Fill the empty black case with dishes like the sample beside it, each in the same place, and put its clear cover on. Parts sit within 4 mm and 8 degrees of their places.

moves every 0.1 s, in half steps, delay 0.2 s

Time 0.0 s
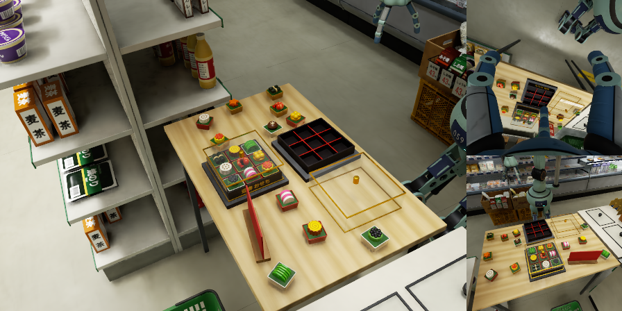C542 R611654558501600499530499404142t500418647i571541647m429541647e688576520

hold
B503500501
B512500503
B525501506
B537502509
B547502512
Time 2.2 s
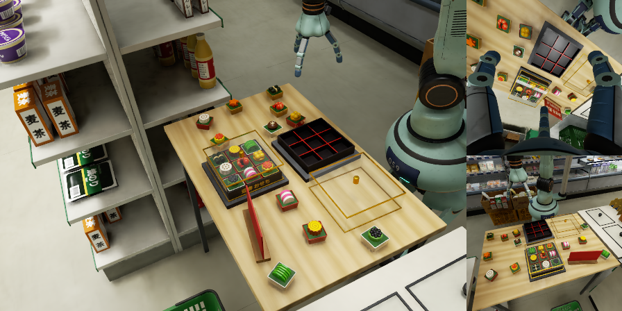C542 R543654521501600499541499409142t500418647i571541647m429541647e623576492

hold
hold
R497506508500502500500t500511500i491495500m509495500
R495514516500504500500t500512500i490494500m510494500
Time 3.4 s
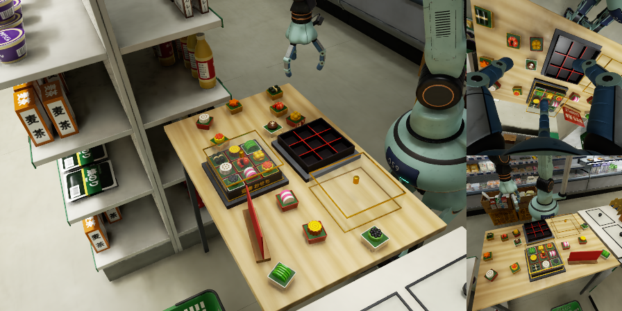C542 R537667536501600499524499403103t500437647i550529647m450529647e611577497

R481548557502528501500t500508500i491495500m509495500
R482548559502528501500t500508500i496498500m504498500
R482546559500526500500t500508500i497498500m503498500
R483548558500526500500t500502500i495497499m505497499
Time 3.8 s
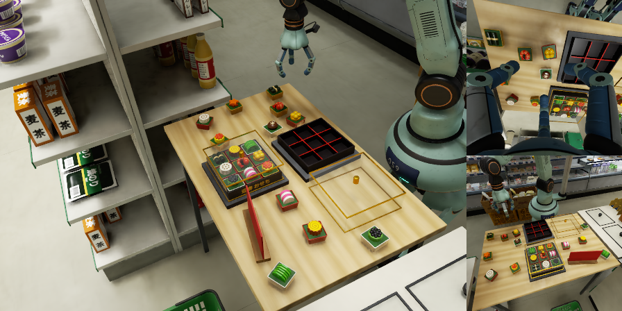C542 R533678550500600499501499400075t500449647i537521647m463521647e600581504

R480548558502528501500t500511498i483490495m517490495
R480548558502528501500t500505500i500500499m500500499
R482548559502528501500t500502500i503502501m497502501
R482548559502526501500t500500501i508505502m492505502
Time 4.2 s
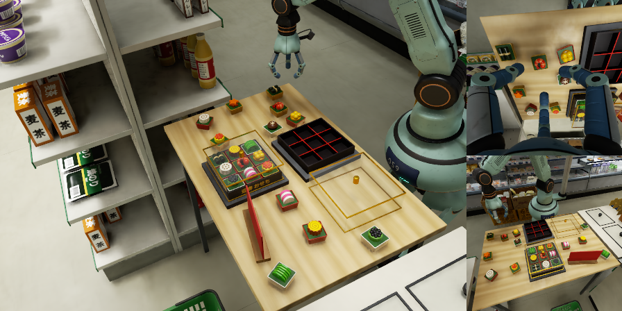C542 R528689563500600499481499402054t500458646i527516645m473516645e591586513

R481548557502526501500
R483548558502526501500
R483548558502524501500
R482548555502522501500
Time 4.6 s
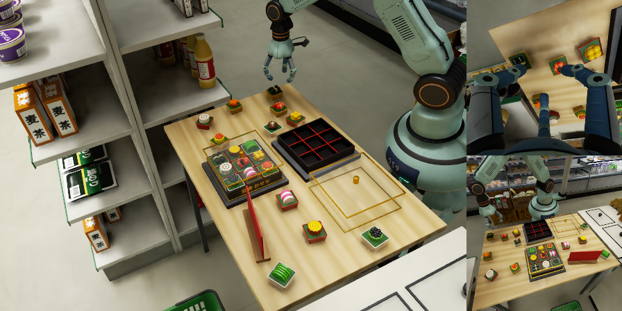C542 R524700576500600500461500408064t500459647i534520646m466520646e582593523

R483546553500518500500
R485542547500514500500
R491534530502510501500
R497522512
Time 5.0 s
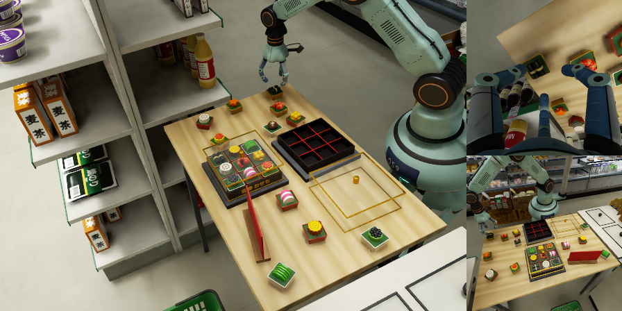C542 R521710587501600499448500415064t500459647i535520646m465520646e575602533

R498510503502502501500
hold
R500500500
hold
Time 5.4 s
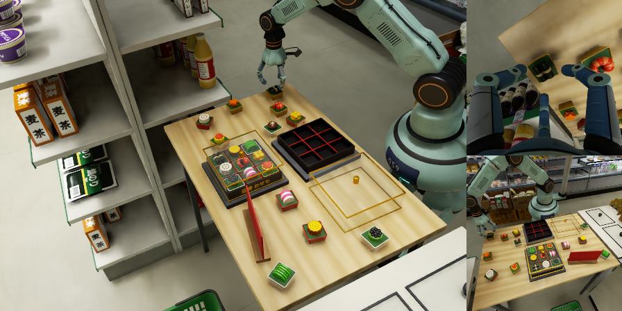C542 R520714590500600500445500417064t500459647i535520646m465520646e573607537

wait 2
R499512502t500505499i496498500m504498500
R499524502t500505499
R496530502t500505500i496498500m504498500
R497530501t500502500i497498500m503498500
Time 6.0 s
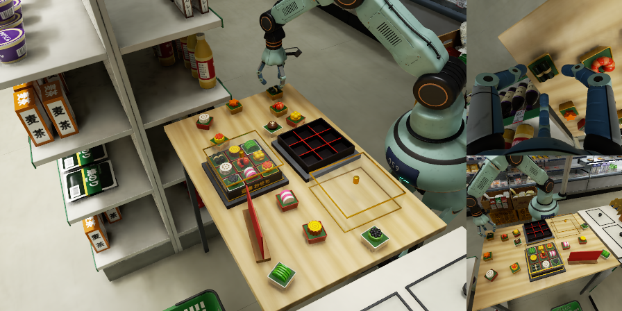C542 R520715590500600500445500417063t500460647i534520646m466520646e573607537

R500522500t500510497i487492496m513492496
R500514500t500503499i496497499m504497499
Rt500509498i489494497m511494497
Rt500496502i506503502m494503502
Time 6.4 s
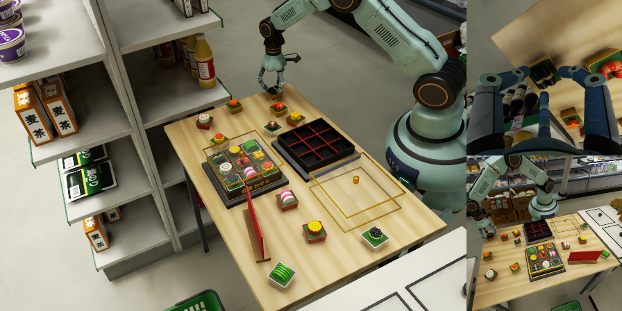C542 R519721591500600500445500417048t500467646i528516646m472516646e571610538

Rt500495502m493504502
Rt500494502m491504502
Rt500504501i496498501m503498501
R502502501t500512500i490495500m510494500
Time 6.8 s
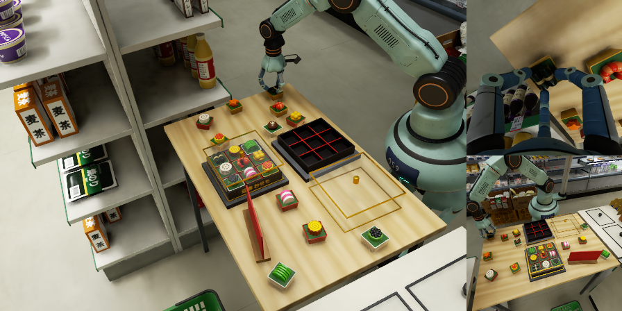C542 R519721591500600500445500417047t500467646i526515646m473516646e571610539

R502504501t500513500i490494500
R500504500t500502499i499499499m502499499
Rt500504497i497498498m505495497
R500504500t500507496i493496496m510493495
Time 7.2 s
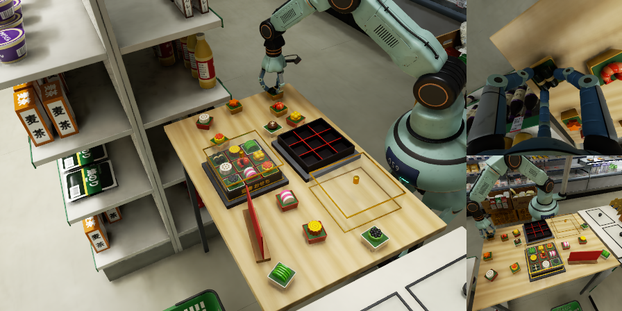C542 R520722591500600500445500417039t500473648i522513647m475516648e571610539

Rm509493496
Rt500506498i495497498m507494497
R500498500t500507498i494497498m508493497
R500488500500498500500t500508497i493496497m509492496
R500470496i492496497m510492496
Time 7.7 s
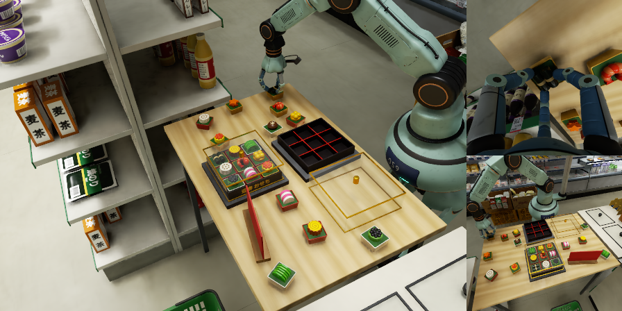C542 R520722591500600500445500417038t500472646i521512646m475515646e571610539

R504446479
R508430460
R513434435i494497498
R514444414
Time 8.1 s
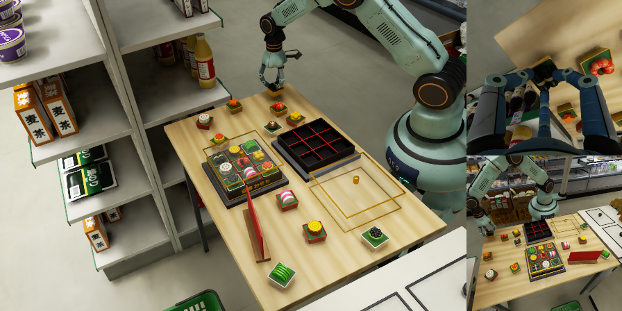C542 R520714588500600501445500416037t500473646i520512645m475515646e573607536

R516460404
R519470398498500499500
R521478395m510491495
R519482394
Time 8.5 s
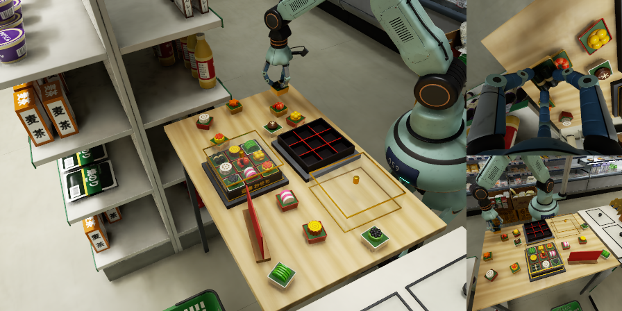C542 R523704572500600501445501416037t500473646i520512645m475515646e580595523

R518486396
R517490393498502499500
R517494393m509490496
R519496391
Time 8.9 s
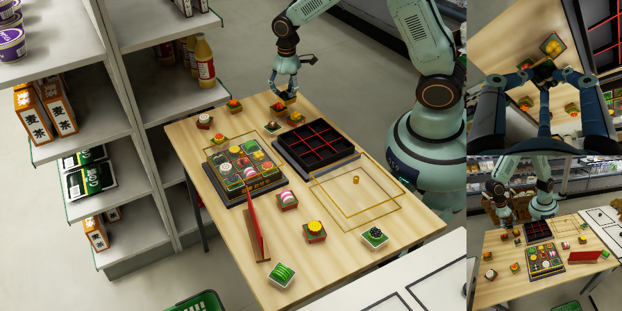C542 R528699547500600501445501416037t500473646i520512645m475515646e588587510

R519498394497500501500
R518500396
R517502393
R517504393
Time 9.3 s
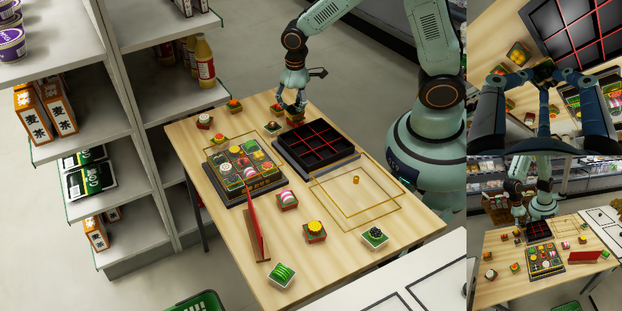C542 R532698523500600501444501417037t500472646i520512645m475514646e596582500

R519504391
R517506393
R516510399
R515512408
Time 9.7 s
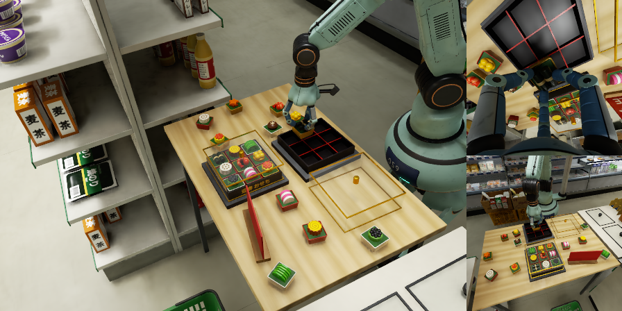C542 R536699501500600501445501417037t500472646i520512645m475514646e603580494

R512514436
R504516467
R500510488
hold
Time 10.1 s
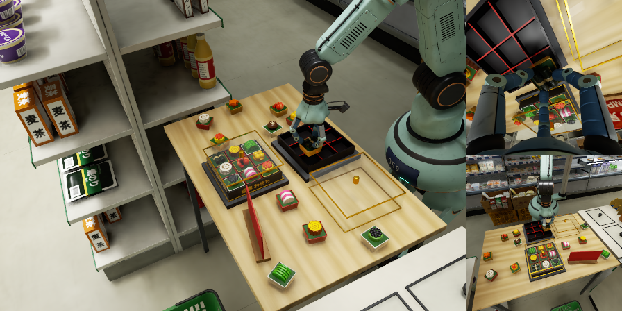C542 R539702484500600501445501417037t500472646i520512645m475514646e604580491

Rt500509497i495498498
hold
R499502502
R500516504500502500500
R500530504
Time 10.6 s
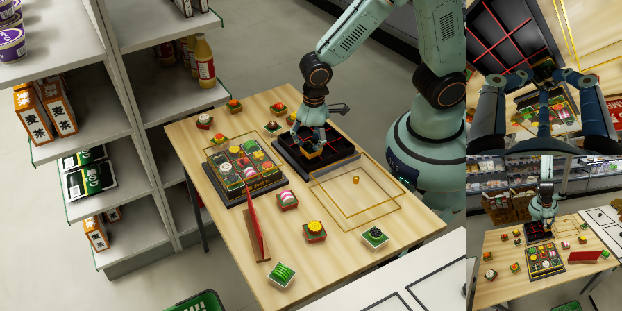C542 R539703483500600500445500417037t500472646i520512645m475514646e603580491

R500540504
R500544504i496497499
R501540503
R502532501
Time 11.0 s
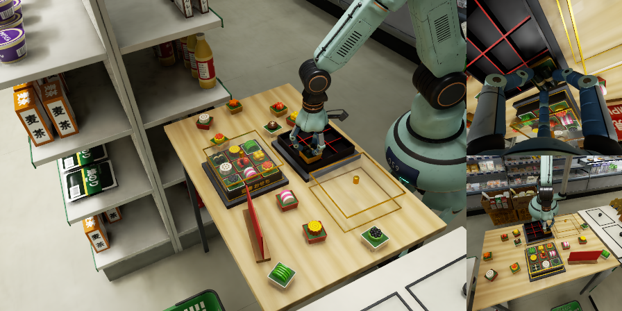C542 R539710484500600500444501417037t500472646i520512645m475514646e599582490

R500520500
R500512500
hold
Rt499509497i497499499
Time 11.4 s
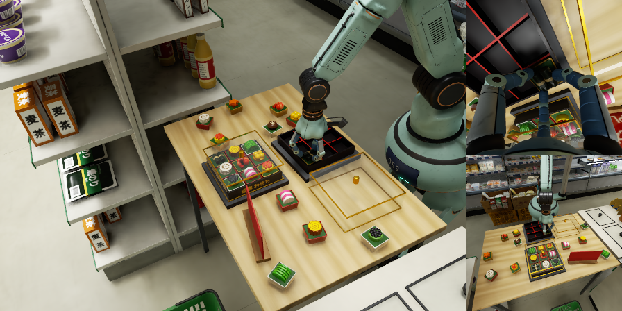C542 R539715485500600500444500417037t500472646i520511645m475514646e594584490

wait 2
Rt500505499i499499500m505495498
R500502500t500499500i499500500m500499500
R500498500t500498500i502501500m498501500
R500492500t500496500i504502500m497502500
R500480500t500496500m497502500
R499470494
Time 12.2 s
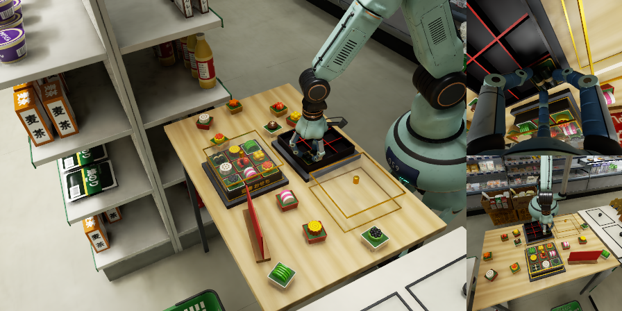C542 R539715485500600500444500417040t500470647i521512645m473514646e594584490

R497470467t500499500i505503501m499501500
R493474436500496500500i505503501
R490480411500488500500
R488486395498480499500i503502501m500501500
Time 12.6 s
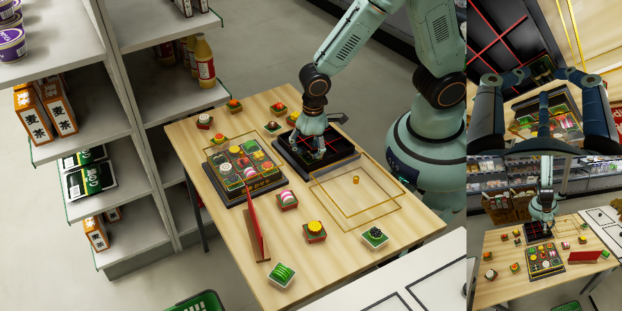C542 R539710482500600500444500417048t500466647i525514645m470516646e597582489

R489492389498476499500
R487494388498472499500
R486498390497472501500
R488500391497472501500
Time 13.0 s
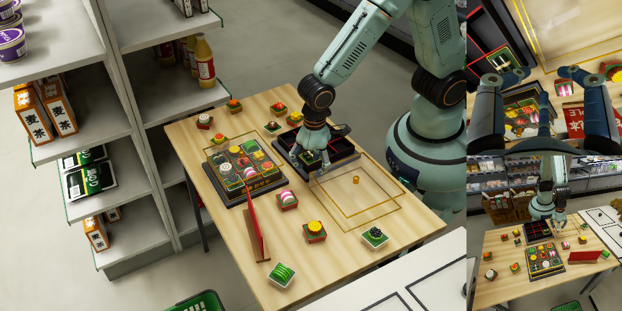C542 R537707461500600501455501411051t500466647i529517646m471517646e596584484

R488504391500472500500
R487508393500472500500
R487516397497472501500
R490522406497476501500
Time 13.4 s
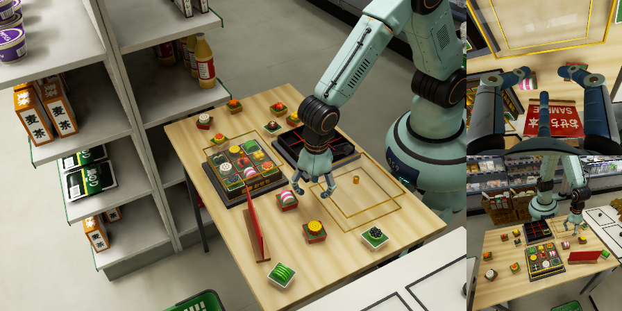C542 R534707437500600501475501403051t500466647i529517647m471517646e590589474

R492526441497484501500
R496528472497488501500
R500518493
hold
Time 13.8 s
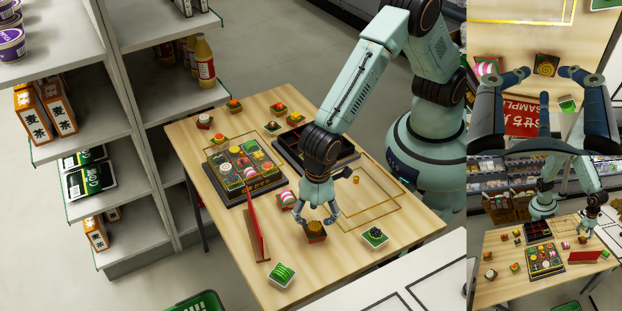C542 R532711418500600501492501400051t500466647i529517647m471517646e585596464

R499500502500500500500
hold
hold
R503510502
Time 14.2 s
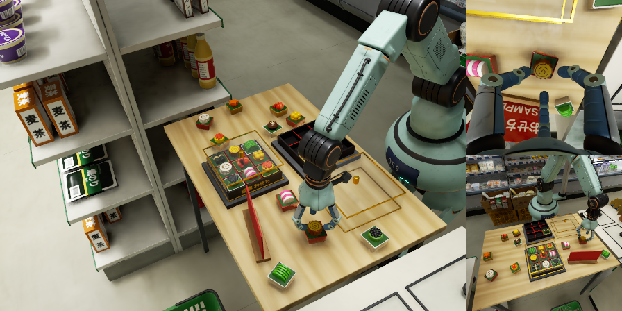C542 R532714417500600500495500400051t500466647i529517647m471517646e584597463

R506522506
R504530505
R504528505
R501522503
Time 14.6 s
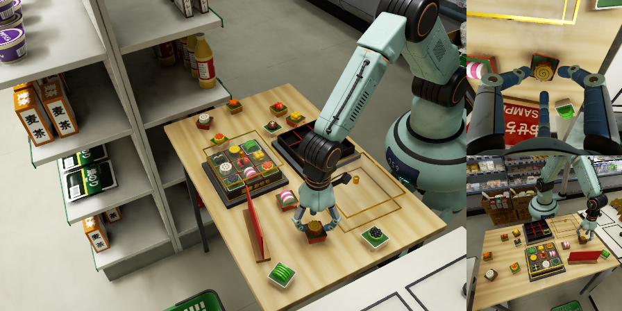C542 R533716418500600500495500400051t500466647i529517647m471517646e584598463

R499512502
R500506500
hold
hold
